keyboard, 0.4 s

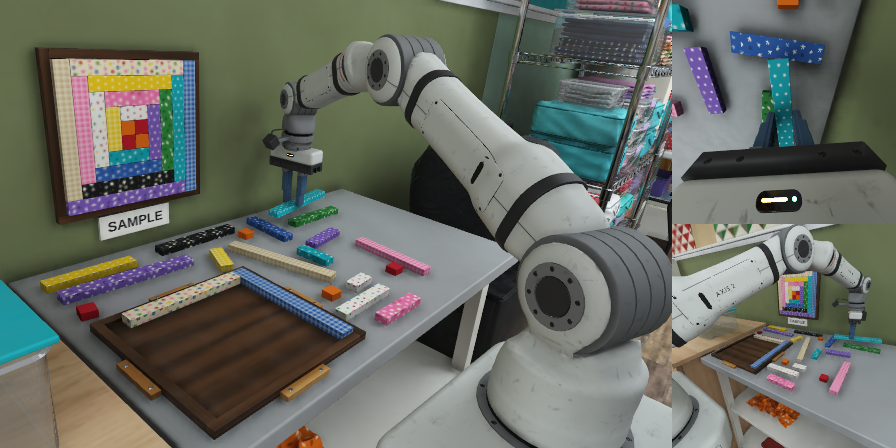R -62 381 1083, 0 100 0, -87 0 50, 24. Base. Camera 434, 4 37 93, 100 -9 0

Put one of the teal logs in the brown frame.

> d7 r9 s102 q18 x5
